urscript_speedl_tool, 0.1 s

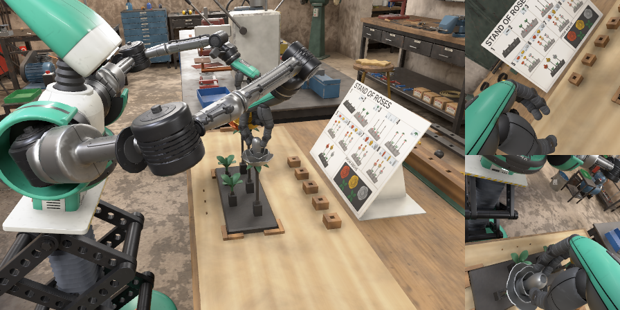R 43 353 799, 0 100 0, -77 0 64, 22, tips 15 28 124, 24 64 126, 6 65 125, -10 41 66, -21 39 60. L 42 383 1229, 0 100 0, -96 0 29, 30, tips 15 -24 124, 23 -69 125, 6 -69 125, -10 -40 66, -21 -39 60. Base. Camera 598, -2 44 90, 100 4 0

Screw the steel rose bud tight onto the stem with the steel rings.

speedl(in_tool([0.002, 0.001, 0.003, 0.00, -0.01, 0.13]), a=5) # right
rq_move(214) # right
set_thumb([0.002, 0.011, 0.000]) # right
set_index([0.000, 0.000, 0.000]) # right
set_middle([0.000, 0.000, 0.000]) # right
set_ring([0.000, 0.000, 0.000]) # right
set_little([0.000, 0.000, 0.000]) # right
speedl(in_tool([0.000, 0.000, 0.000, 0.00, 0.00, 0.00]), a=5) # left
rq_move(174) # left
set_thumb([0.000, 0.000, 0.000]) # left
set_index([0.000, 0.000, 0.000]) # left
set_middle([0.000, 0.000, 0.000]) # left
set_ring([0.000, 0.000, 0.000]) # left
set_little([0.000, 0.000, 0.000]) # left
set_base([0.000, 0.000, 0.00])
